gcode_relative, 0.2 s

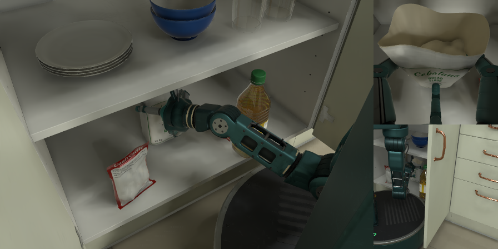R 288 474 114, 58 57 -58, 41 -82 -40, 108, tips 0 -75 153, 63 36 154, -34 20 155. Camera -367 229 739, 69 19 -69, 25 -97 -2

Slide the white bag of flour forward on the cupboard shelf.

G91 G1 X0.2 Y-0.5 Z0.6 A0.0 B0.0 C0.0 S93.3
M100 (index) 1.6 -0.3 -0.9
